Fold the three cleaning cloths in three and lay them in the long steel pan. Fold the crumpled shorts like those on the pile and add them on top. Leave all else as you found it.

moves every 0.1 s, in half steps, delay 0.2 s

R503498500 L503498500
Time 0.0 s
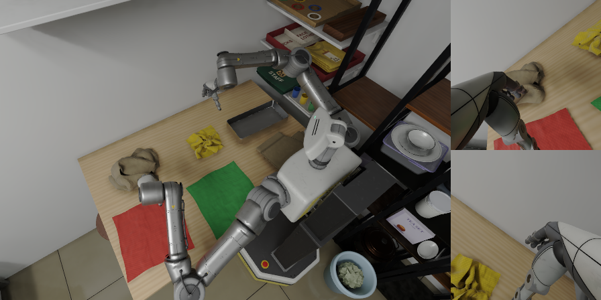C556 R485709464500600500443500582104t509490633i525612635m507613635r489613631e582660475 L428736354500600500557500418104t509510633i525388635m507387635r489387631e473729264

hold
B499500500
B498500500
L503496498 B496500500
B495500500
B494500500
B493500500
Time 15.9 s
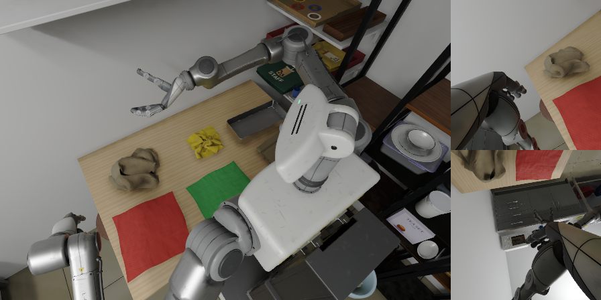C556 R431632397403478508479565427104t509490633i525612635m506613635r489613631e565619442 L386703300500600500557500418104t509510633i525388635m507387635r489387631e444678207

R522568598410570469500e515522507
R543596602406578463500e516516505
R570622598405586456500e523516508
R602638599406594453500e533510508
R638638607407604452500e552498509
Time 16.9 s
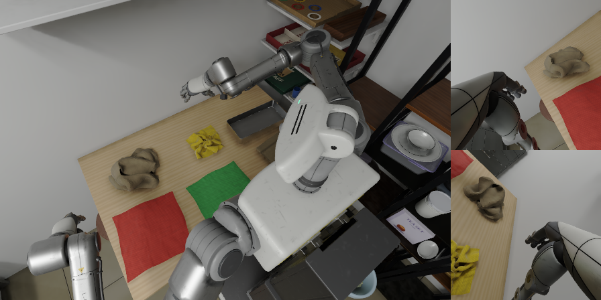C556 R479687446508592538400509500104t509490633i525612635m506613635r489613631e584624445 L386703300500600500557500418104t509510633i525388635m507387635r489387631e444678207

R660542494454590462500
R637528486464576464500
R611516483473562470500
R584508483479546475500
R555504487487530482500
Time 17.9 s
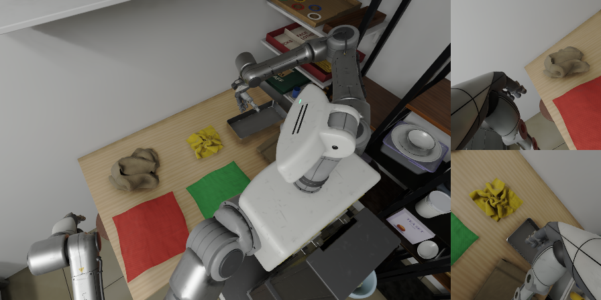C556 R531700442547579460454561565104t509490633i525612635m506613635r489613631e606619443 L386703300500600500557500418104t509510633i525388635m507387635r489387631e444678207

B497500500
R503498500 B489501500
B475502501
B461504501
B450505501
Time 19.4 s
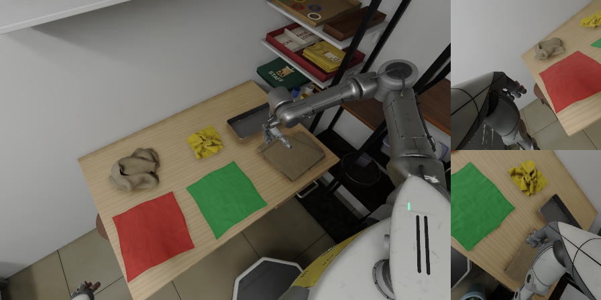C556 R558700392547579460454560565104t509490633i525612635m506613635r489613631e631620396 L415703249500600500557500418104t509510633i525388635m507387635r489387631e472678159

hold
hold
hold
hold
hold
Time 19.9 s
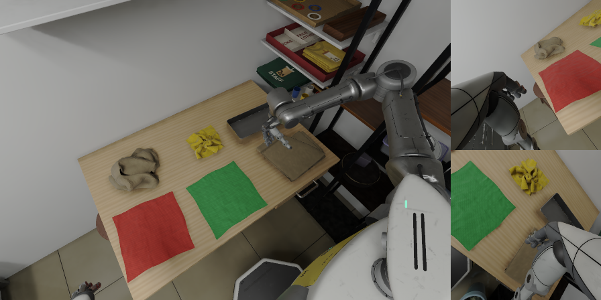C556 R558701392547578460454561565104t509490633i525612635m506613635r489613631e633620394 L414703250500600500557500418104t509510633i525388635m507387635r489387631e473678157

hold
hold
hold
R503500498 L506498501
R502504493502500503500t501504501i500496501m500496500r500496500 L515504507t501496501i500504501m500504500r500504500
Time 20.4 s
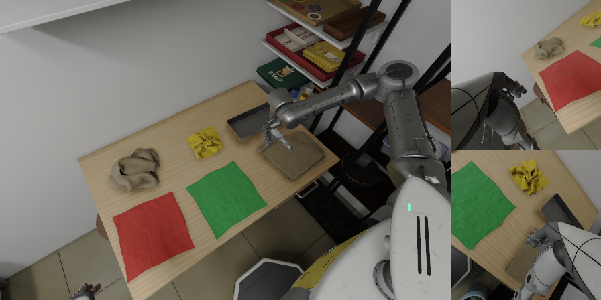C556 R558701392547578460454561565104t509490633i525612635m506613635r489613631e633619394 L415703249500600500557500418104t509510633i525388635m507387635r489387631e473678157

R501512487504500505500t501507501i500493501m500493500r500493500 L525510517t501493501i500507501m500507500r500507500
R500520483505502506500t501509500i500491500m500490500r500490500 L537518530t502490500i500510500m500510500r500510500
R497528480508502507500t502510500i500490499m500489500r500490500 L547526540t502490500i500510500m500511500r500511500
R497532475509502508500t502510500i500490499m500489500r500489500 L553530548t502490500i500510500m500511500r500511500
R495536474510502510500t502510500i500490500m500489500r500489500 L557532550t502491500i500510500m500511500r500511500
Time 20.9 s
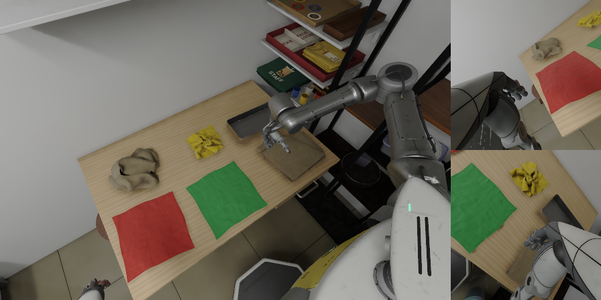C556 R557704389544581462453557567089t510499634i525603636m506604635r489604631e634621394 L420707254500600500557500418088t510501634i525397636m506396635r489396631e473680158

R496536471508502511500t502510500i500490500m500489500r500489500 L560534551t502490500i500510500m500511500r500510500
R496536471508502511500t502511500i500490500m500489500r500489500 L560534551t502490500i500510500m500511500r500510500
R495536474510502510500t502510500i500489500m500489500r500489500 L560532551t502490500i500510500m500511500r500511500
R495536474510502510500t502510500i500495500m500495500r500495500 L556532553t502490500i500506500m500505500r500506500e466484518
R495532474507500510500t500502500i500495500m500495500r500495500 L554530550t500497500i500505500m500505500r500505500e415388496
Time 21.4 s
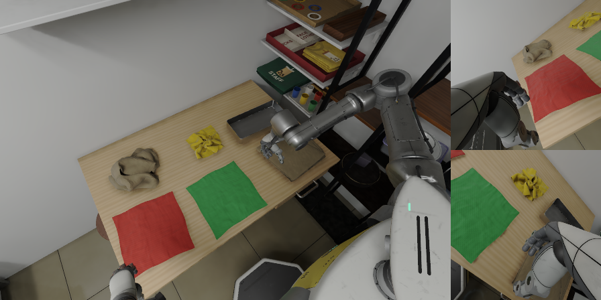C556 R555713383537588469449547572056t513515634i525587635m506586635r489587631e634627395 L434716267500600500558500418056t513486634i525413636m506414635r489413631e473689164

R495530474507500510500t500502500i500496500m500497500r500497500 L551530542t500498500i500504500m500503500r500504500e389344505
R495532474507502510500t500499500i500499500m500499500r500497500 L552532541i500502500m500501500r500503500e396366534
R495534474508502511500t501510498i500495499m500498499 L556532546t500492499i500506499m500502500e412412562
R495536474508502511500t500501500i500499500m500499500 L557532547t500499500i500501500m500501500e435466573
R497536472510500510500t500502500i500499500 L556534549t500498500i500502500e468536568
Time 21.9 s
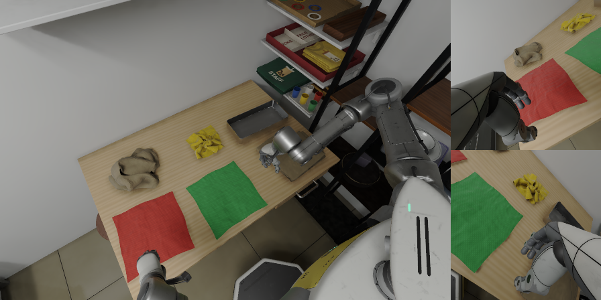C556 R553722376529592475446537576043t514520634i525580635m506580635r489580631e634636395 L448724280499600499558500418043t514479634i525421636m506420635r489421631e454668169

R497536472510500510500t500508499i500495500m500496500 L557534550t500502500i500498500e495584561
R496536471508500511500t500499500i500501500m500499500 L558534549t500501500e511602562
R496536471508502511500m500501500 L560532551e516598565
R496536471510502510500 L560534551e518592569
R494538472510500510500 L558534552e524584569
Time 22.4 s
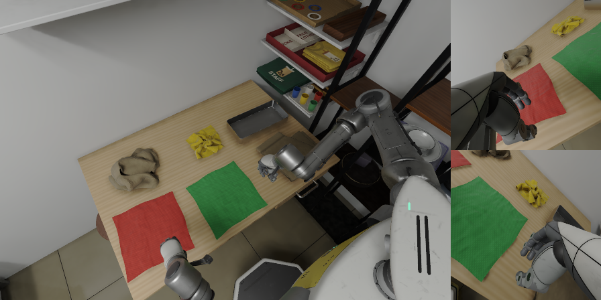C556 R551732370520596483444526578034t515527633i525576635m506577635r489580631e633648394 L462734293500600500558500418040t514477634i525422635m506421635r489421631e447678186

R495538474508500511500 L557534550e528578569
R495536474508500511500 L558532549e531570569
R496536471508500511500 L558534549e533564568
R493536470510500510500 L558534552e535558568
R494538472510502510500 L557534550e537554567
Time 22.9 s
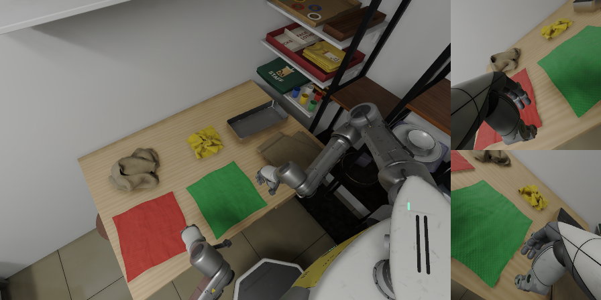C556 R549742363511599490442514581040t514523634i525579635m506579635r489579631e632661392 L477743306500600500558500418040t514477634i525422635m506421635r489421631e454700203

R494536472507502510500 L556532549e536546563
R495532474507500510500 L552530544e536540556
R496526478506500508500 L544524537e532530546
R497522482505500506500 L533520528e524522537
R499512488504500505500 L520512517e515512524
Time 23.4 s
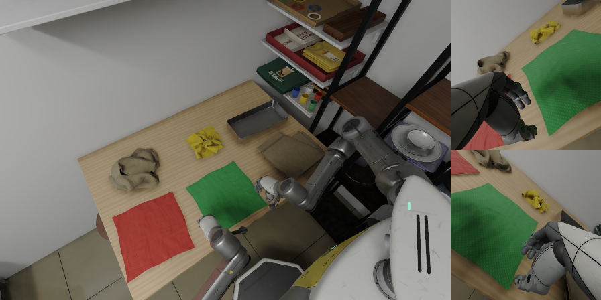C556 R546751357502600498442503582040t514523634i525579635m506579635r489579631e629675388 L491752319500600500557500418040t514477634i525422635m506421635r489421631e463713219

L509504506e506504511
R500500497
L500498497
hold
hold
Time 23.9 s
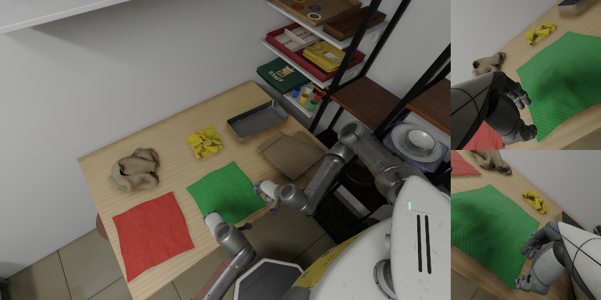C556 R546754355500600500442500582040t514523634i525579635m506579635r489579631e629679385 L495754322500600500557500418040t514477634i525422635m506421635r489421631e467716224

hold
R502496499 L500498497
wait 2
R502500499
R500506500 L502506499
R498514501 L500514500
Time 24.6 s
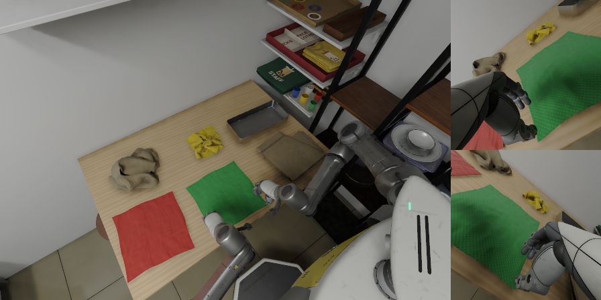C556 R546754355500600500442500582040t514523634i525579635m506579635r489579631e629679386 L494754322500600500557500418040t514477634i525422635m506421635r489421631e467716224

R498524504502500499500e492506499 L501524502
R499530506e493508498 L500530503501498502500
R498534504e495510496 L500534503
R498534504 L498534501
R498528504 L500528500
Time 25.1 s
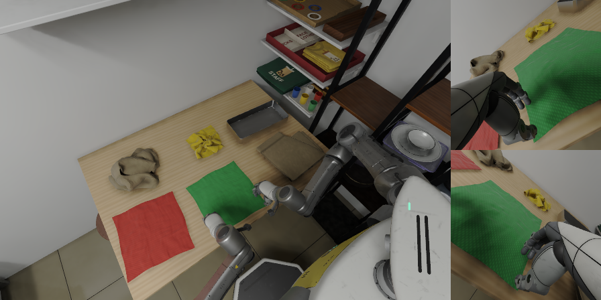C556 R546759357500600500442500582040t514523634i525579635m506579635r489579631e628681385 L494759323499600500558500419040t514477634i525422635m506421635r489421631e468717224

R500520503 L500520500
hold
L500502500
hold
hold
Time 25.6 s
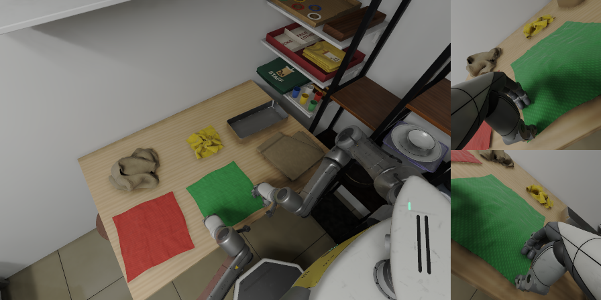C556 R545765358500600500442500582040t514523634i525579635m506579635r489579631e628683383 L494765323499600500558500419040t514477634i525422635m506421635r489421631e470718223

hold
R502502499
L502500499
L502502499
R499500498
R499502498
R502504499 L500500497
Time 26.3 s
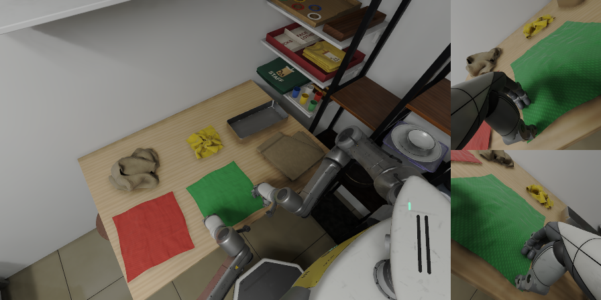C556 R545766358500600500442500582040t514523634i525579635m506579635r489579631e628684383 L494766323499600500558501419040t514477634i525422635m506421635r489421631e470718223

R502504499 L502502499
L502502499
R500500497
R500500497r500499500 L500500497
R500502497t500505500i500498500m500499500r500495500 L500502497
Rt500509499i500496500m500497500
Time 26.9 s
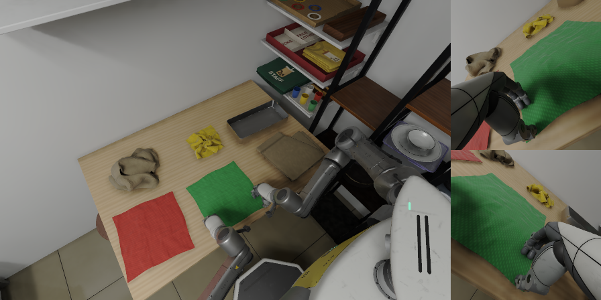C556 R545767358500600500442500582040t514523634i525579635m506579635r489579631e628684383 L494766323499600500558501419040t514477634i525422635m506421635r489421631e470718223

Rt500509499i500495500r500496500
Rt500505500m500497500r500497500
Rt499501500r500497500
Rt499499500m500498500r500496500
Rt500502500i500497500m500497500 L500498500t500499500i500502500m500502500r500502500
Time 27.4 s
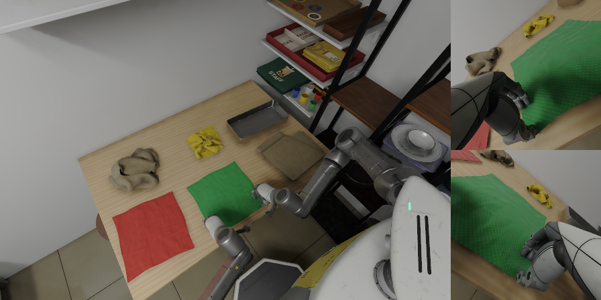C556 R545767358500600501442500582028t515531633i525575635m506576635r489574631e628684383 L494767323499600500558501419040t514477634i525422635m506421635r489421631e470718223

R500502500t501513497i499491498m500495499 L498500501t501496500i500505500m500505500r500505500
R501502502t502525491i499485495m500492497r500499500 L498502501m500505500r500505500
R500502503t503530488i498482494m500490497r500498500 L500500503t501496500i500505500m500505500r500505500
R500500503t501521491i499487496m500491498r500497500 L500500503i500505500m500505500r500505500
R497500502t500512495m500494499r500496500 L497502502t500497500i500505500m500505500r500505500
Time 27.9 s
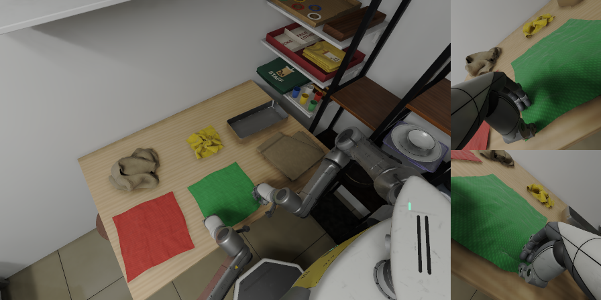C556 R545767358500600500442500582001t519548628i524562632m506568633r489570631e628684383 L494767324499600500558501419033t515474634i525426635m506426635r489425631e470718223

R497500502t500512494i499488496m500495499r500495500 L497502502t500497500i500505500m500505500r500505500
R497500502t500513494i498487496m500496500r500495500 L498502501t501496500i500505500m500505500r500505500
R497502502t500514493i498486495m500496500r500496500 L498502501i500505500m500505500r500505500
R498502504t500515493i498486495m500496500r500497500 L497502502t501496500i500505500m500505500r500505500
R498502504t501517492i498485495m500496499r500497500 L498502504t501496500i500505500m500505500r500505500
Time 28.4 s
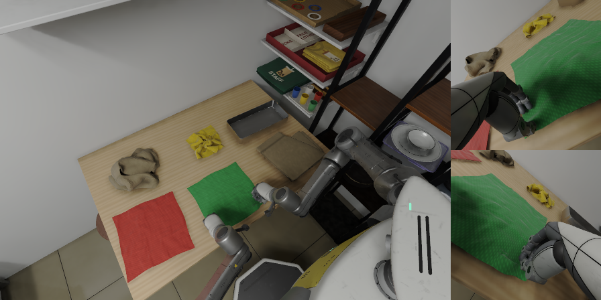C556 R544767359500600500442500582000t520553627i524561633m506559631r489564631e627684383 L493767325499600500558501419023t515471634i525433635m506433635r489432631e470718224

R498504504t501517492m500496499r500497500 L498502504t501496500i500505500m500505500r500505500
R498504504t501518491i498484494m500496499r500497500 L498504501t501496500i500506500m500505500r500505500
R498504504t501519490i498484493 L498504501t501496500i500506500m500505500r500505500
R502500499500500500500t498489505i500502501m500503503r500497500 L502500499t501496501i500506500m500505500r500505500
R502500496t498491506i499500502m500500503r500495500 Lt501496500i500506499m500505500r500505500
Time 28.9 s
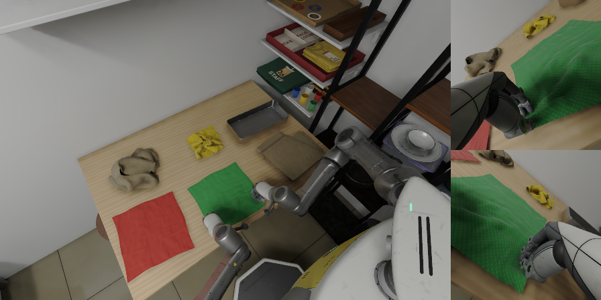C556 R543767360500600501442499582000t519553629i525560634m506556632r489558631e627684383 L492767326499600501558501419008t516465634i525442636m506441635r489441631e470718224

Rt498493505i499499501r500495500 Lt501494500m500506500r500505500
Rt500500502i500498501m500497501r500495500 Lt501493500i500504499
Rt500503500i500496500m500496500 Lt501494499
Rt501504500i500495500m500495500 L500502497t502485496i498507498m500506497
Ri500494500 Lt503471489i496514494m499510495
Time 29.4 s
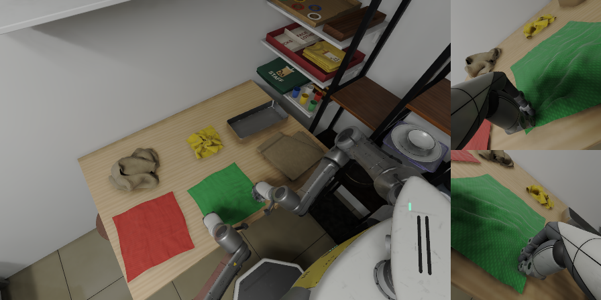C556 R543767360500600501442499581000t518546634i525559635m506555635r489553632e627684383 L492766326499600500558501419001t516463635i525447635m507446637r489448632e470718225

Ri500494499 Lt505460481i494520490m498514492
R502504499t501511496i498493497m500497498 Lt505459480
Rt503525489i496485494m499492496 Lt505462481
Rt505537481i494479490m499489494 Lt505463481
Rt505537480i495478489m499489494 Lt505463481
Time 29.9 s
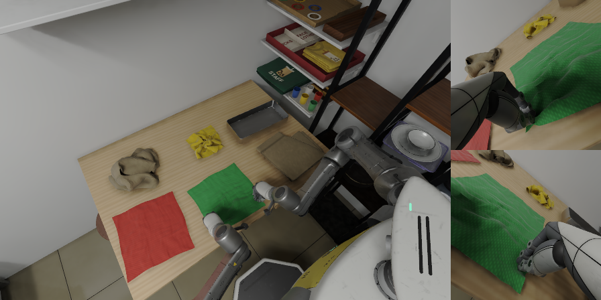C556 R543767360500600500442500581000t518547635i525555636m507551635r489551632e627684383 L492766326499600500558501419000t517459635i525450634m509446637r489448632e470718225

Rt504535481 Lt505463481
Rt504533481m501497498 Lt505463481
Rt504532482 Lt505463481
Rt504532482 Lt505463481
Rt504532482r500501500 Lt505463481
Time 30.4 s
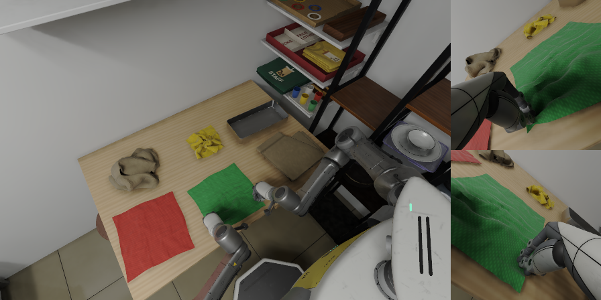C556 R543767360499600500442499581000t519552633i525558637m505542630r489550631e627684383 L492766326499600500558501419000t517459634i524450634m509446637r489448632e470718225

Rt504532482 Lt505463481
Rt504532482 Lt505463481
Rt504532482 Lt505463481
Rt504532482 Lt505463481
Rt504532482 Lt505463481
Rt504532482 Lt505463481
Rt504532482 Lt505463481
Rt504532482 Lt505463481
Rt504532482 Lt505463481
Rt504532482 Lt505463481
Rt504532482 Lt505463481
Rt504532482 Lt505463481
Rt504532482 Lt505463481
Rt504532482 Lt505463481
Rt504532482 Lt505463481
Rt504532482 Lt505463481
Rt504532482 Lt505463481
Rt504532482 Lt505463481
Rt504532482 Lt505463481
Rt504532482 Lt505463481
R503502500t504532482 Lt505463481
R502496499t504532482 Lt505463481
R502488499503500500500t504531482 Lt505463481
R500482497504500502500t504531482 Lt505463481
R500484497t504531482i494475488 Lt505463481
R500490497t504530482 Lt505463481
Rt504530482 Lt505463481
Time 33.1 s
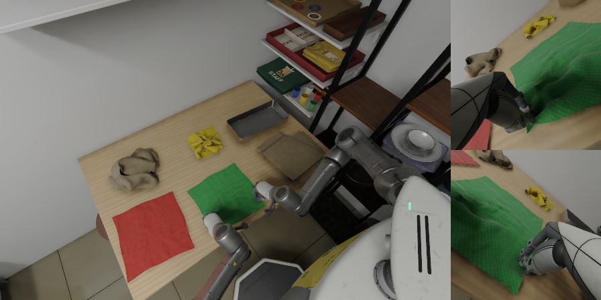C556 R543764359499600502442498581000t519553633i526559637m505542630r489550631e628684383 L492766326499600500558501419000t517458634i524450634m509446637r489448632e470718225

Rt499492502i498497499m501513506r500505500 Lt505463481
Rt498491501i498497499 Lt505463481
Rm501511505 Lt505463481
R500498497501500502500t499492500i500502500m500510502r500505501 Lt505463481
Rt497482501i502513501m501515502r500513501 Lt505463481
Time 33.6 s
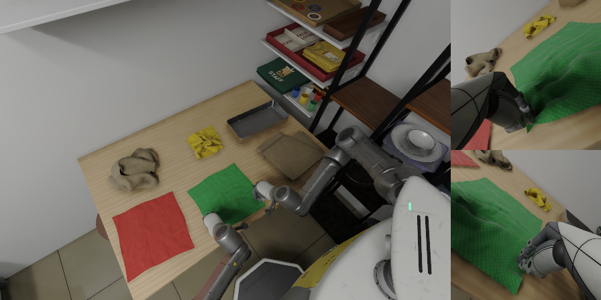C556 R543764359499600502442498581000t518549633i526558637m506549633r489555631e628683383 L492766326499600500558501419000t517458634i524450634m509446637r489448632e470718225

R499498496501500502500t496473501i502521501m500525503r500525501 Lt505463481
R498498494503500500500t496477500i500521500m500524501r500519500 Lt505463481
R498498494504502502500i498513499m500517500 Lt505463481i494518490
R498498494r500506499 Lt505463481
R498498494501500502500t500499500i499501499 Lt505463481
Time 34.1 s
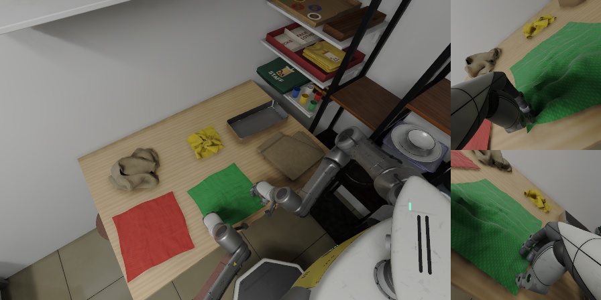C556 R543763359498600504442496581040t514522634i527579637m506577636r489578632e628684383 L492766326499600500558501419000t517458634i524450634m509446637r489448632e470718225

Ri499500499 Lt505464482
R499500496501500502500t500501501 Lt505464482i494518491
Lt505464482
Lt505464482
Lt505464482
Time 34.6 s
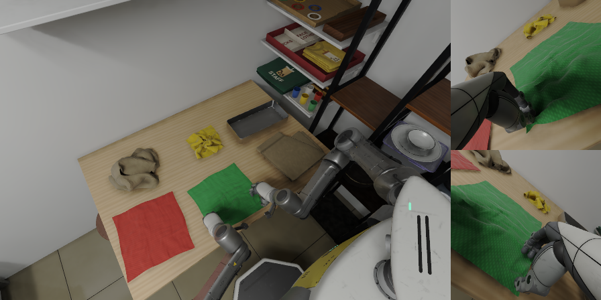C556 R542763358496600505443494582046t513519634i525582636m506582636r489583631e627685382 L492766326499600500558501419000t517458634i525450634m509446637r489448632e470718225

R502502499 Lt505464482
R502506499 Lt505464482
R500506497 Lt505464482
R499506498e494498502 Lt505464482
R500506500 Lt505464482
R500504500 Lt505464481
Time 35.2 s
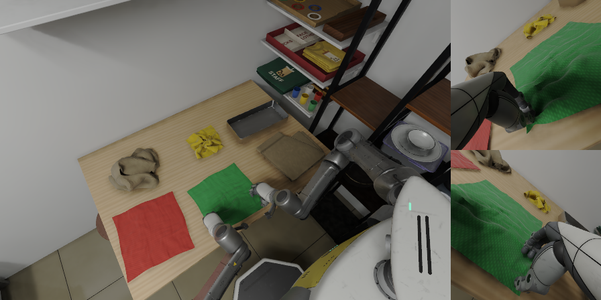C556 R542764358496600505443494582046t513520634i525582636m506582636r489583631e627686382 L492766326499600500558501419000t517458634i524450634m509445637r489448632e470718225

Lt505464482
Lt505464482
Lt505464482
Lt505464482
R502500499 Lt505464482
Lt505464482
R502502499 Lt505464481
Lt505464481
Lt505464482
